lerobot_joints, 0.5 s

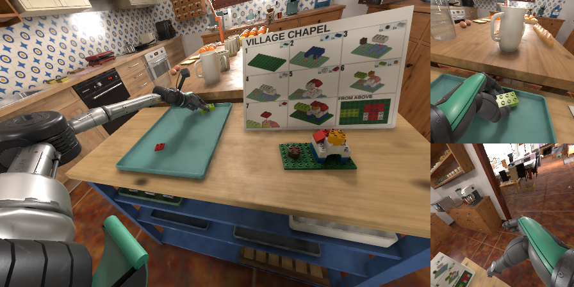R joints 43 109 31 120 -90 82 -65, 467 -318 424, 72 43 -54, 50 -87 -1, 96, tips 15 -12 123, 21 106 124, 4 106 125, -13 107 122, -28 104 102. L joints 127 77 -120 76 -94 27 -112, 683 537 26, 50 -42 -76, -64 -77 0, 16, tips 15 -25 124, 16 -69 125, 6 -44 73, -10 -40 65, -21 -39 59. Torso joints 110. Base. Head 38 25. Camera 212 57 346, 54 56 -63, 58 -79 -19
{"right_j1.pos": 43.4, "right_j2.pos": 108.6, "right_j3.pos": 31.1, "right_j4.pos": 119.6, "right_j5.pos": -89.6, "right_j6.pos": 81.9, "right_j7.pos": -64.7, "right_grip.pos": 100, "right_thumb_x.pos": 14.9, "right_thumb_y.pos": -12.0, "right_thumb_z.pos": 123.1, "right_index_x.pos": 21.1, "right_index_y.pos": 105.6, "right_index_z.pos": 124.2, "right_middle_x.pos": 3.9, "right_middle_y.pos": 106.3, "right_middle_z.pos": 125.3, "right_ring_x.pos": -12.5, "right_ring_y.pos": 106.7, "right_ring_z.pos": 121.6, "right_little_x.pos": -28.1, "right_little_y.pos": 104.4, "right_little_z.pos": 102.2, "left_j1.pos": 126.8, "left_j2.pos": 77.4, "left_j3.pos": -119.9, "left_j4.pos": 76.1, "left_j5.pos": -94.0, "left_j6.pos": 27.2, "left_j7.pos": -111.7, "left_grip.pos": 17, "left_thumb_x.pos": 15.4, "left_thumb_y.pos": -25.3, "left_thumb_z.pos": 124.0, "left_index_x.pos": 15.6, "left_index_y.pos": -69.2, "left_index_z.pos": 124.8, "left_middle_x.pos": 6.3, "left_middle_y.pos": -43.6, "left_middle_z.pos": 73.2, "left_ring_x.pos": -9.9, "left_ring_y.pos": -40.3, "left_ring_z.pos": 64.9, "left_little_x.pos": -21.0, "left_little_y.pos": -39.2, "left_little_z.pos": 58.6, "t1.pos": 110.0, "forward.pos": 0.0, "left.pos": 0.0, "turn_left.pos": 0.0, "pan.pos": 37.9, "tilt.pos": 25.0}

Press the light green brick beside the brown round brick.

{"right_j1.pos": 43.4, "right_j2.pos": 108.6, "right_j3.pos": 31.1, "right_j4.pos": 119.6, "right_j5.pos": -89.6, "right_j6.pos": 81.9, "right_j7.pos": -64.7, "right_grip.pos": 100, "right_thumb_x.pos": 14.9, "right_thumb_y.pos": -12.0, "right_thumb_z.pos": 123.1, "right_index_x.pos": 21.1, "right_index_y.pos": 105.6, "right_index_z.pos": 124.3, "right_middle_x.pos": 3.9, "right_middle_y.pos": 106.3, "right_middle_z.pos": 125.3, "right_ring_x.pos": -12.6, "right_ring_y.pos": 106.7, "right_ring_z.pos": 121.6, "right_little_x.pos": -28.1, "right_little_y.pos": 104.3, "right_little_z.pos": 102.2, "left_j1.pos": 126.8, "left_j2.pos": 77.4, "left_j3.pos": -119.9, "left_j4.pos": 76.2, "left_j5.pos": -94.1, "left_j6.pos": 27.3, "left_j7.pos": -111.6, "left_grip.pos": 0, "left_thumb_x.pos": 17.4, "left_thumb_y.pos": -48.6, "left_thumb_z.pos": 116.7, "left_index_x.pos": 19.1, "left_index_y.pos": -45.5, "left_index_z.pos": 117.8, "left_middle_x.pos": 6.4, "left_middle_y.pos": -43.7, "left_middle_z.pos": 67.6, "left_ring_x.pos": -9.9, "left_ring_y.pos": -40.2, "left_ring_z.pos": 59.5, "left_little_x.pos": -20.4, "left_little_y.pos": -40.3, "left_little_z.pos": 54.9, "t1.pos": 110.0, "forward.pos": 0.0, "left.pos": 0.0, "turn_left.pos": 0.0, "pan.pos": 37.9, "tilt.pos": 25.0}
